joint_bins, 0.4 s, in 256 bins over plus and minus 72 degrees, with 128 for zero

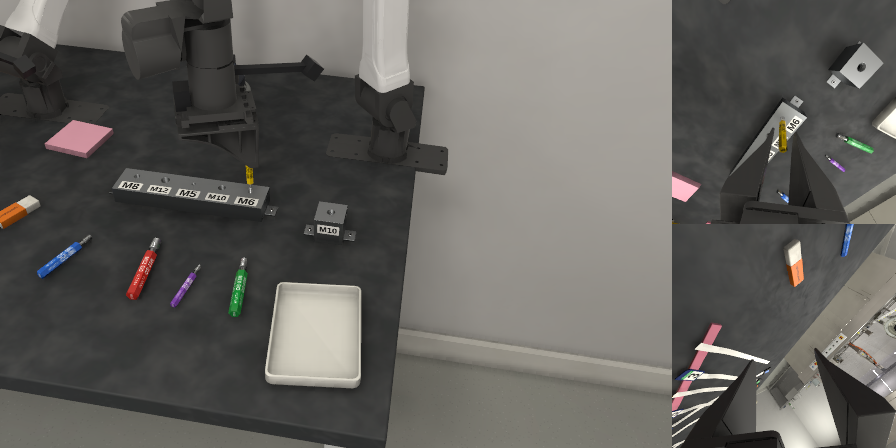R joints -17 -48 149 31 76 31, 292 -302 106, 75 3 -66, 43 74 53, 75. L joints 49 5 107 68 91 -18, 239 121 89, 2 1 -100, 92 39 2, 25. Camera 916 328 585, -74 -9 -66, -16 99 4

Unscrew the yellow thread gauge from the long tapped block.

128 128 128 128 128 128 255 138 119 137 128 128 47 85
